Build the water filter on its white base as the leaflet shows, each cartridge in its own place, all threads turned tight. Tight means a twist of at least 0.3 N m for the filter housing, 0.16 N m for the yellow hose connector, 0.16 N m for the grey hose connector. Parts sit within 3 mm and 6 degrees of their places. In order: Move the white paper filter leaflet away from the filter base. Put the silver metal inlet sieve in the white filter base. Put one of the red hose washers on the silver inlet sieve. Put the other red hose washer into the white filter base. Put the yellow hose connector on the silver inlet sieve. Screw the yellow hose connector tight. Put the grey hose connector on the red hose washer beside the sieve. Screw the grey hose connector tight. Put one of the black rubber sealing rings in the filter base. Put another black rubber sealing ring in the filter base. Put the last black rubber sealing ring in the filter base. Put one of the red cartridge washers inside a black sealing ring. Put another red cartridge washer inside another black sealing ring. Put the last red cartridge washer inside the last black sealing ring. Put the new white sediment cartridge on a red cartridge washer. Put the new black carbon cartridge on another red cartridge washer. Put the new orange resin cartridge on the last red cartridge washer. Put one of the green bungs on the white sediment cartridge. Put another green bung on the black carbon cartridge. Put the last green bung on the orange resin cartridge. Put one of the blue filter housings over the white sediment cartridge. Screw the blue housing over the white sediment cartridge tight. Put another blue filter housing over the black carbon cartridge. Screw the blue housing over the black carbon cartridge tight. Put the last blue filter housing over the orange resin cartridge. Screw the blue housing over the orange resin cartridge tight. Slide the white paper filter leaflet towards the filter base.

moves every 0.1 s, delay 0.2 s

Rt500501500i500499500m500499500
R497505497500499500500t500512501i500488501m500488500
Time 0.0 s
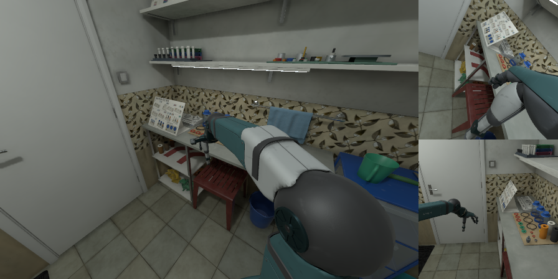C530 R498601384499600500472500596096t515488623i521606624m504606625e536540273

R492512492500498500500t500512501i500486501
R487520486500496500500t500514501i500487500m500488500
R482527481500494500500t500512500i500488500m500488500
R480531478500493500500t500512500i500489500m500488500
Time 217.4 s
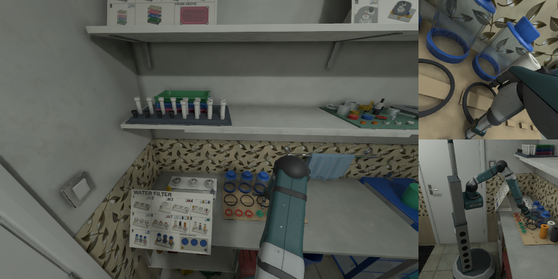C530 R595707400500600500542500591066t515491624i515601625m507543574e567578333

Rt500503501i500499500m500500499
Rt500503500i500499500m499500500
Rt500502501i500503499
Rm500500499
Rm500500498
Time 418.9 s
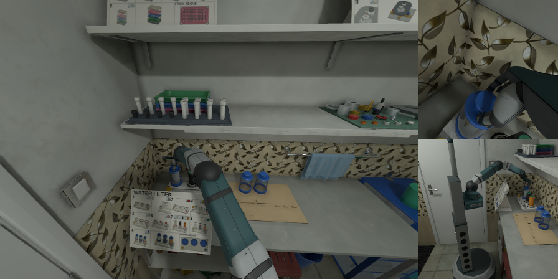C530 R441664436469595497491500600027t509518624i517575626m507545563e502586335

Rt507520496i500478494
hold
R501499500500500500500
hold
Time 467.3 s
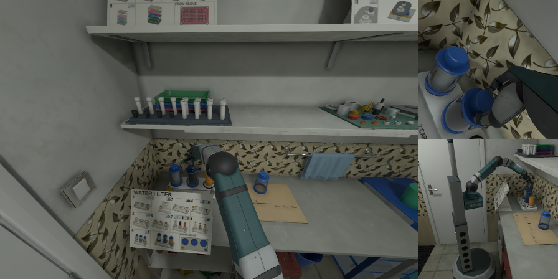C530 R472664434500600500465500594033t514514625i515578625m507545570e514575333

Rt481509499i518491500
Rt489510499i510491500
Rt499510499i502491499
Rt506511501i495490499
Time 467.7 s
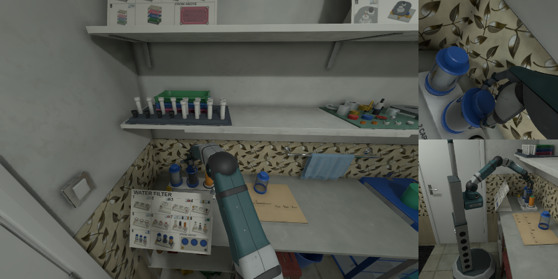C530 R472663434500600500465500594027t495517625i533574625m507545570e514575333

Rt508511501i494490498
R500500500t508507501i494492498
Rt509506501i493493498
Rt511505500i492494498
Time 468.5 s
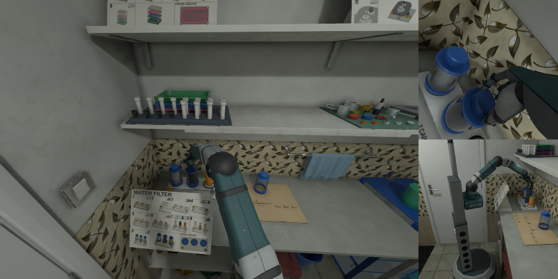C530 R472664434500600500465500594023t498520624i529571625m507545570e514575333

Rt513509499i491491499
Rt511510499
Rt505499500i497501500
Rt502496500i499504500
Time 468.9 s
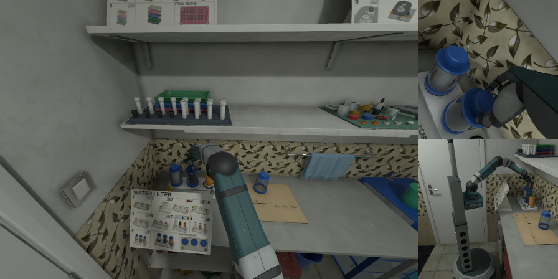C530 R472664434500600500465500594029t511516625i516576625m507545570e513575333

Rt500497500i502503500
Rt493499500i509501500
Rt484503500i516496500
Rt480508499i519492499
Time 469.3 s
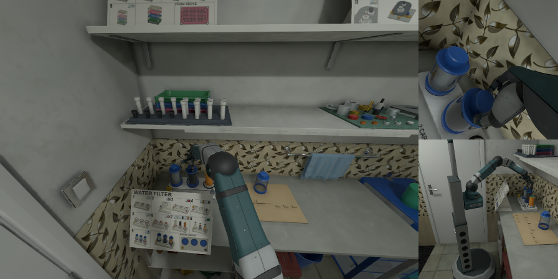C530 R472664434500600500465500594034t513513625i516579626m507545570e514575333

Rt485510499i513491500
Rt495510499i505491499
Rt503511501i497490499
Rt507511501i494490498
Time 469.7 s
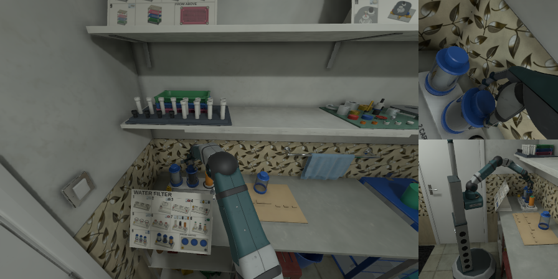C530 R472664434500600500465500594022t492521624i536571625m507545570e514575333

Rt508507502i494492499
Rt509506501i494493499
R500501500t511506501i493493499
Rt512505500i491494498
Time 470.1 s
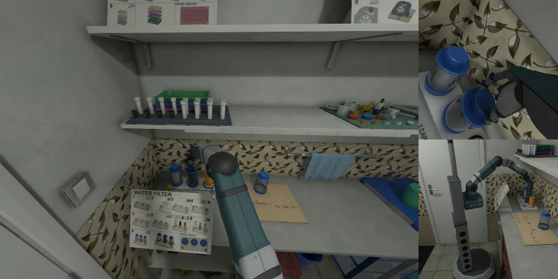C530 R472663434500600500465500594017t493524624i535568625m507545570e514575333

Rt514505500i490495498
Rt515505499i489494497
Rt515507499i490493498
R501500500t514508499i491492498
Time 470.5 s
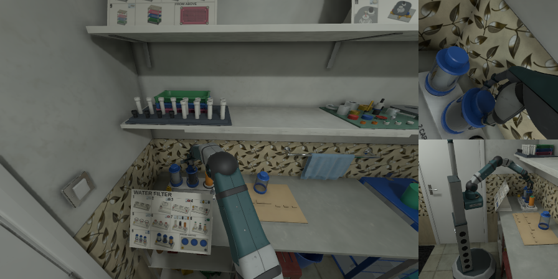C530 R472664434500600500465500594024t500519625i527573626m507545570e514575333

Rt511509499i493491499
Rt506500500i495500500
Rt503497500i498503500
Rt501496500i500503500
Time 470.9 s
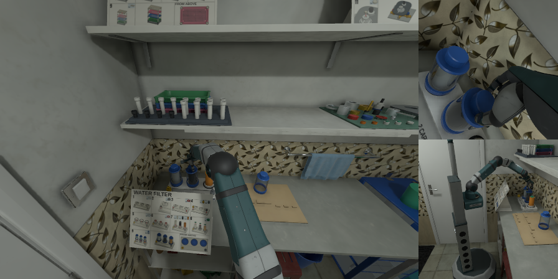C530 R472664434500600500465500594029t512516625i515576625m507545570e514575333

Rt496498500i506502500
Rt487501500i513498500
Rt481506500i519494500
Rt483509499i517491500
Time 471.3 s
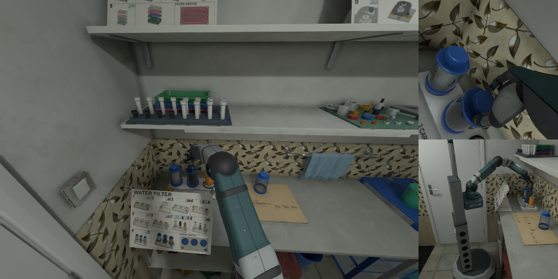C530 R472664434500600500465500594034t511513625i518579625m507545570e514575333

Rt491510499i509491500
Rt500511500i500490499
Rt506511501i494489498
Rt509508501i494491498
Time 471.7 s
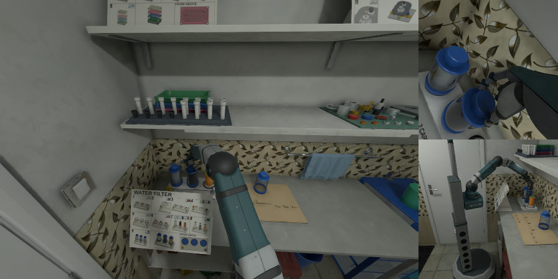C530 R472664434500600500465500594020t492522624i537569626m507545570e514575333

Ri494492498
Rt510506501i493493499
R500500500t511505500i491494498
Rt513505500i490495498
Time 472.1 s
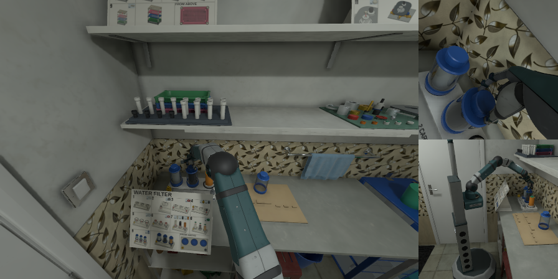C530 R472664434500600500465500594017t494524624i535568625m507545570e514575333

Rt514505500i489495498
Rt515506499i490494498
Rt514508499i490493498
Rt512509498i492491498
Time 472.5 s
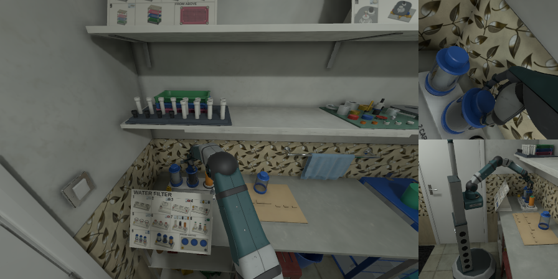C530 R472664434500600500465500594026t502518625i525573626m507545570e514575333

Rt507500500i495500500
Rt504498500i498502500
Rt502496500i499504500
Rt499497500i503503500
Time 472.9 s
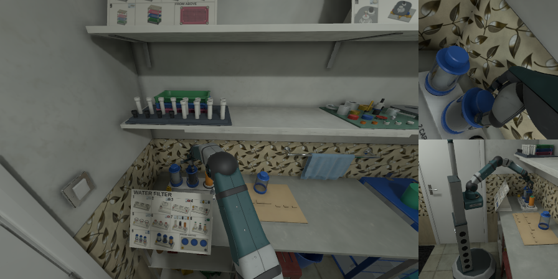C530 R472664434500600500465500594030t512515625i515576625m507545570e514575333

Rt490500500i510500500
Rt482505500i517495500
Rt481509499i519491500
Rt488510499i512491500
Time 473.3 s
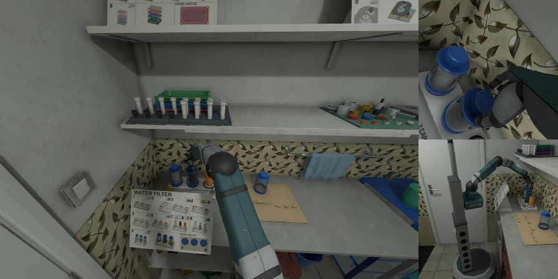C530 R472664434500600500465500594034t507513625i522579625m507545570e514575333

Rt497510499i503491499
Rt504511501i496490499
Rt507511501i494490498
Rt508507501i494492498
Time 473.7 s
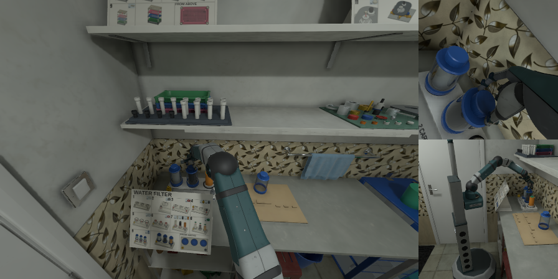C530 R472664434500600500465500594018t492523624i536568625m507545570e514575333

Rt509507501i493493498
Rt510505500i492494498
Rt512505500i491495498
Rt514505499i490495498
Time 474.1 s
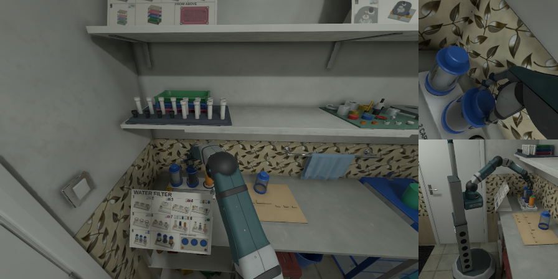C530 R472664434500600500465500594018t495523624i534568625m507545570e514575333

Rt515506499i490494498
Rt514507499i490493498
Rt513509499i491492498
Rt511510499i494491499
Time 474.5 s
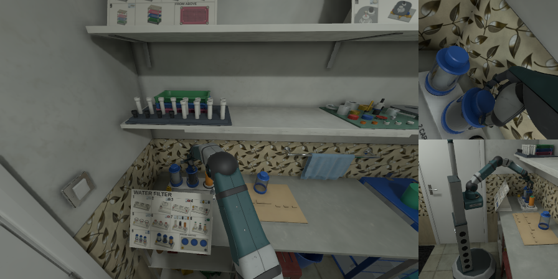C530 R472664434500600500465500594027t505518624i523574625m507545570e513575333

Rt505499500i496501500
Rt503496500i499504500
Rt500496500
R501500500t494498500i507501500
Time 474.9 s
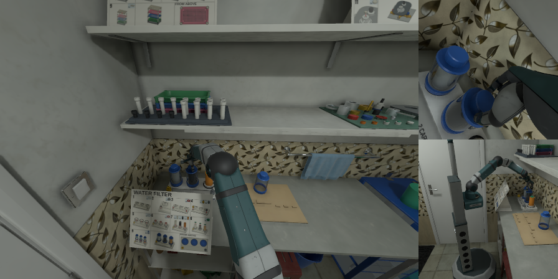C530 R472664434500600500465500594029t513516625i515576625m507545570e513575333

Rt485502500i515497500
Rt480508499i519493500
Rt483510499i515492500
Rt493510499i507491499
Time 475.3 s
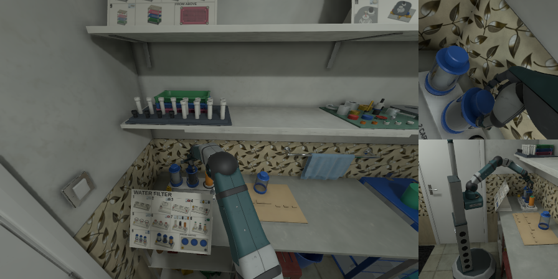C530 R472664434500600500465500594034t507513625i523578625m507545570e514575333

Rt502511500i499490499
Rt507511501i494489499
Rt509507502
Rt509506501i494493498
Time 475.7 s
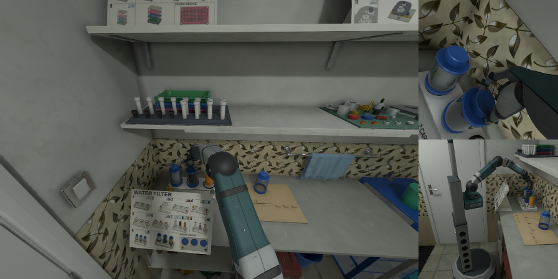C530 R472664434500600500465500594017t493524624i536568625m507545570e514575333

Rt510506501i493494498
Rt512505500i491495498
Rt513505500i490495498
Rt514505499i489494498
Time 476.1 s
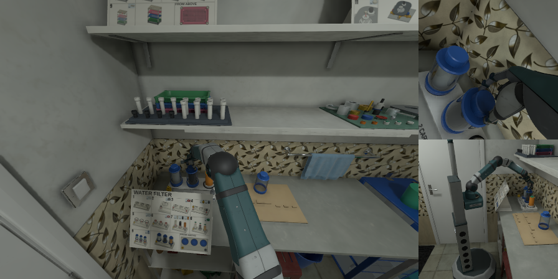C530 R472664434500600500465500594019t495523624i533569625m507545570e514575333

Rt515506499i490493498
Rt514507499i491492498
Rt512509499i493491499
Rt506500500i495500500
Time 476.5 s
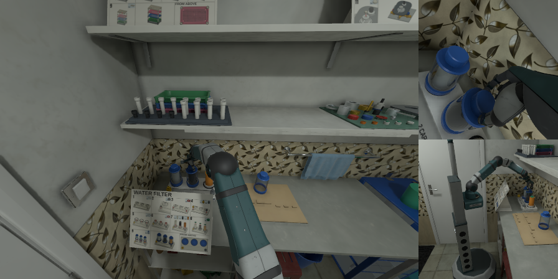C530 R472664434500600500465500594027t506517624i521574625m507545570e514575333

Rt504497500i498503500
Rt502496500i499504500
Rt497497500i504502500
Rt488500500i511499500
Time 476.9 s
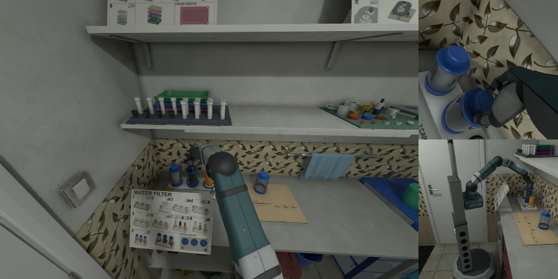C530 R472664434500600500465500594032t514514625i515578625m507545570e514575333

Rt481506500i518494500
R500501500t482509499i518491500
Rt489510499i510491500
R500500500t499510500i502491499
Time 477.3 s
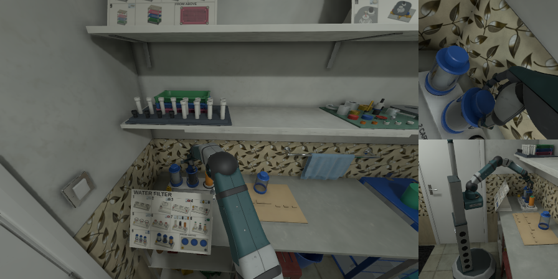C530 R472664434500600500465500594030t498515625i530575626m507545570e514575333

Rt505511501i495490499
Rt507511501i494490498
Rt509508501i494492498
Rt510507501i494493498
Rt511505500i492494498
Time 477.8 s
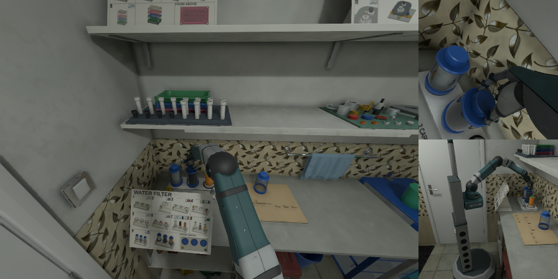C530 R472664434500600500465500594017t493524624i536568626m507545570e514575333

Rt513505500i491495498
Rt514504500i489495498
Rt516505500i489495498
Rt517506500i489494499
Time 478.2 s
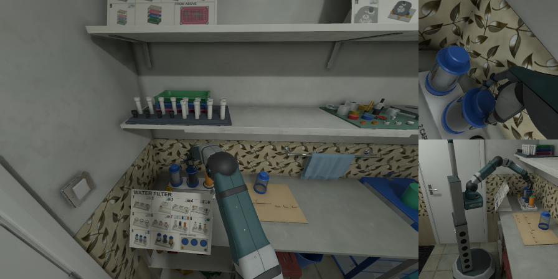C530 R472664434500600500465500594020t496522624i531570625m507545570e513575333

Rt518507500i491493499
Rt517509500i493492499
Rt509507499i497494498
Rt506500500i498500499
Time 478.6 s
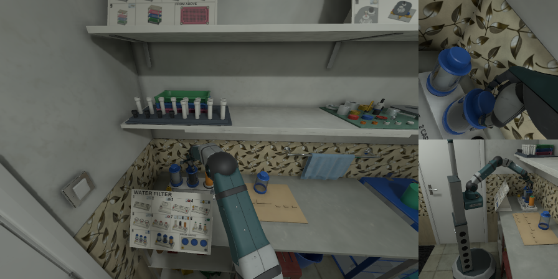C530 R471664434500600500465500594028t506517624i519575626m507545570e513575333

Rt505496500i498504500
Ri499504500
R502500501500501500500
hold
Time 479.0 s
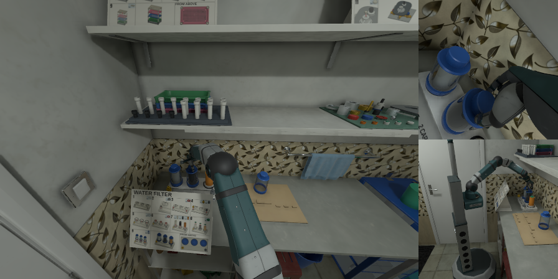C530 R472664434500600500465500594031t512515624i515577625m507545570e514575333

hold
R501500500500500500500
Rt501500500i500501500m500499502
R500500500m500499504
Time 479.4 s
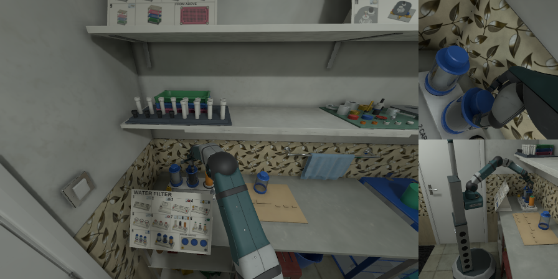C530 R472664434500600500466500594034t514513624i515580625m507545570e514575333

hold
R500500499500498498500i500501500
R500500499502492495500
R500499499504488493500
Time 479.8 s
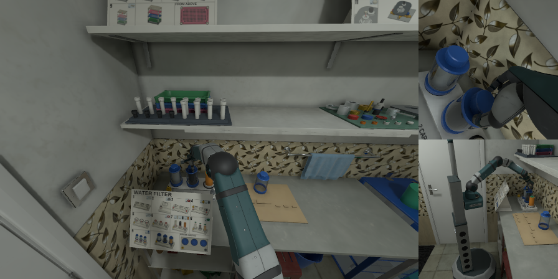C530 R472664434500600500465500594034t515513624i515580625m507544573e514575333

R499499499504487492500
R499500499504487492500
R498501499505487492500
R499500498504490493500
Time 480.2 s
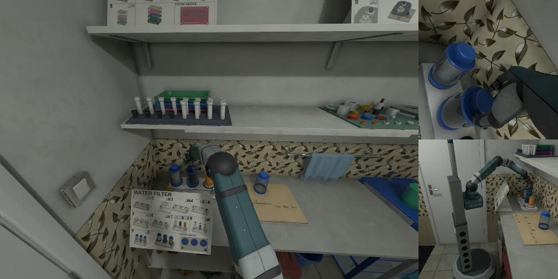C530 R473664434511599506450500586035t515512624i515581625m507544574e513575332

R499499499502495497500
hold
R500500500
R500500500500500500500t500505500i500495500
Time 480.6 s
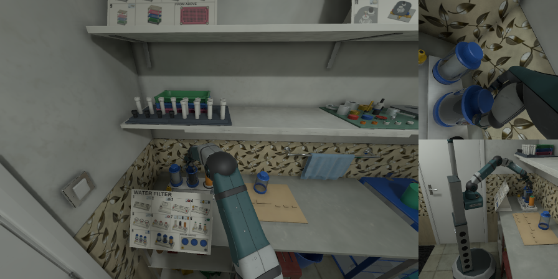C530 R472664434517598513440500580035t515512624i515581625m507544574e513574332

R500500500
Rt500505500i500495500
Rt500502500i500498500
Rt501510499i501490499m500500499
Rt501518497i502482497m500500497
Rt502521496i503479496
Rm500500497
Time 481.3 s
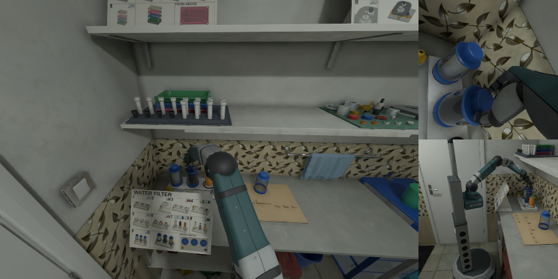C530 R472664434517598513440500580028t515517624i515577625m507544573e513574332

Rt502522495i503478495m500500497
Rt501522495m500500497
R500500500499502501500m500500497
R501500500497507505500
R501500501495512507500m500500497
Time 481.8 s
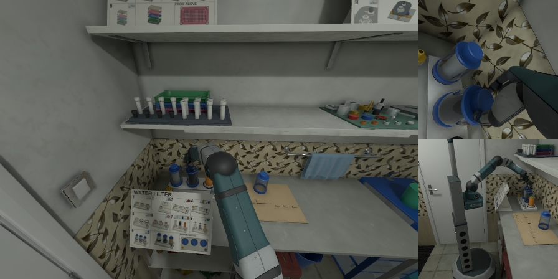C530 R472664434517598513440500580027t516518624i515576625m507544568e513574332

R501500501495513508500
R502500501495514509500t505521496m500500497
R503500501495514509500
R504500501496514509500t510522496m500501498
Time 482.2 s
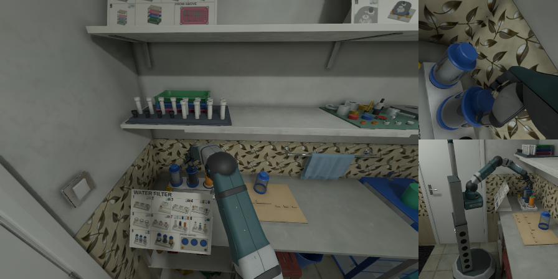C530 R472664434509599505452500588027t511518624i517576625m507544565e513575332

R504500501497514509500
R505500501497514509500t515522496i500479495
R505500501497514509500
R505500501498514510500t517522496i499479495
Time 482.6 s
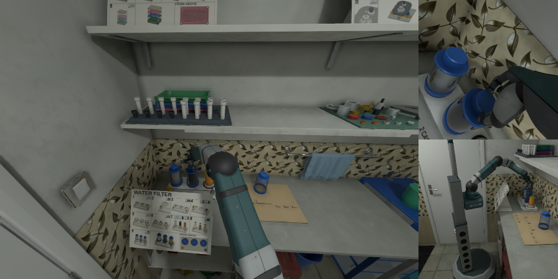C530 R472664434496600499471499596026t506518623i518575625m507545563e514574332

R506500501499514510500
R506500500499515511500t519522496
R506501500499515511500
R507501500500512509500
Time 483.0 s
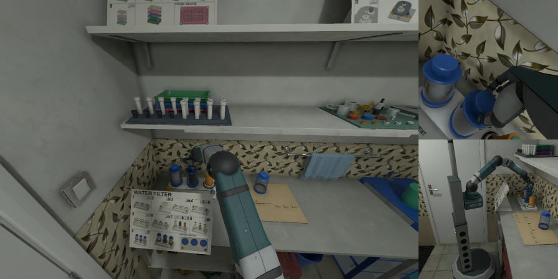C530 R472664434482598498490500599026t507518624i517575625m507545562e515573332

hold
Rt502517496i500479495
hold
hold
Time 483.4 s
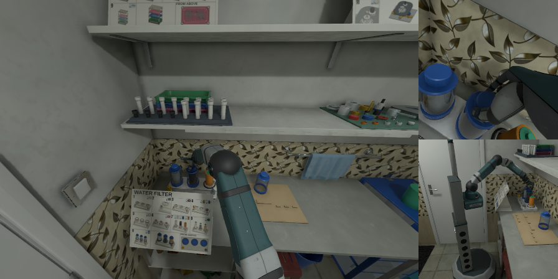C530 R472664434470595502505499600023t522522624i516575625m507545562e516572331

R502499500500500500500t500517496 B500500500
hold
hold
R504500500
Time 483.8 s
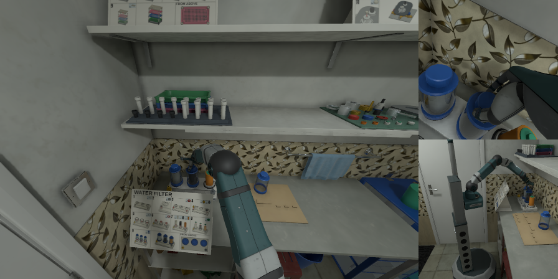C530 R471664434470595502504499600023t519522624i514575625m507545562e515572331

R501499500500500500500
Rt501516496
hold
hold
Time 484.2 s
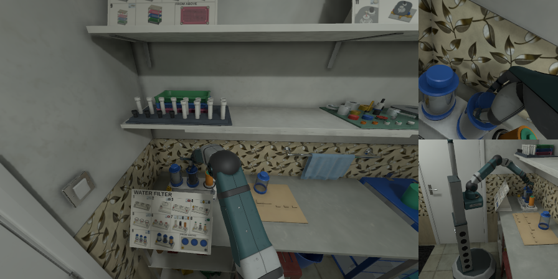C530 R470664434470595502504499600023t519522624i514575625m507545562e515572331

R500500500t500516496i503479495
hold
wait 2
Rt500514497i503482496
Rt500506499i501492499
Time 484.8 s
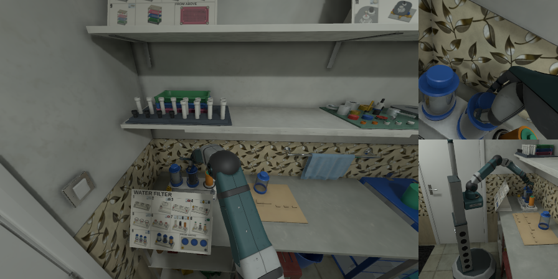C530 R470664434469595502504499600023t518521624i514575625m507545562e515572331

Rt500499500i500501500
Rt500497500i500503500
Rt500496500i500504500
Rt499490500i500507500m500499504
Rt499492500i501506500m500499506
Rt498495500i501503500m500500507
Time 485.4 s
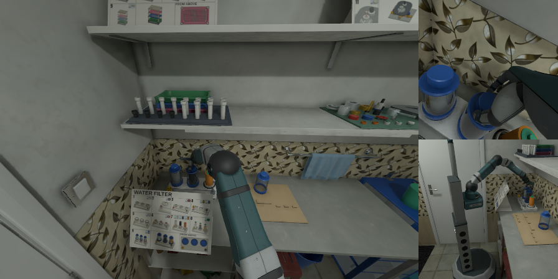C530 R470664434469595502504499600029t517518624i514579625m507545563e515572331

R501499500i501500500m500500506
Rm500500505
Rm500500504
hold
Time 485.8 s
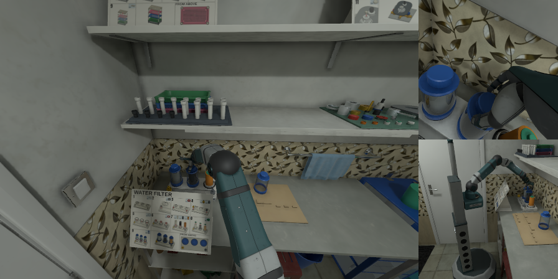C530 R471664434469595502504499600038t516511624i515583625m507544571e515572331

hold
R499500500
hold
R500500500499501501500
R501500501
R501500501499501500500
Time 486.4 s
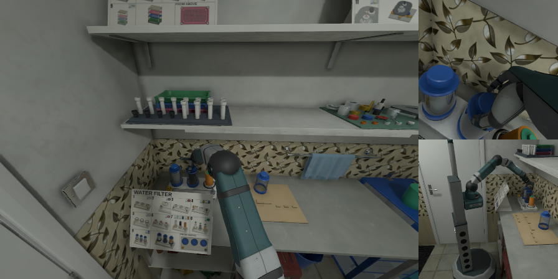C530 R470664434469595502504499600038t515511624i515583625m507544574e515572331

hold
hold
R505490500
R511479500
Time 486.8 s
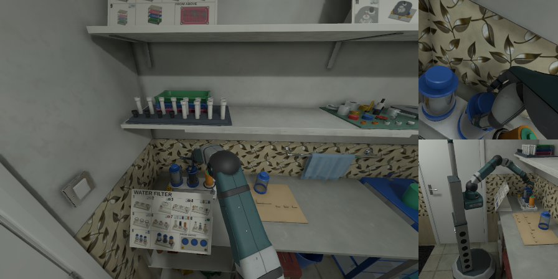C530 R470664434469595501505501600038t515511624i515583625m507544574e515573331

R515476499500501499500
R518480498500502499500t500498500i500501500
R527485499500503499500
R539490498500504498500
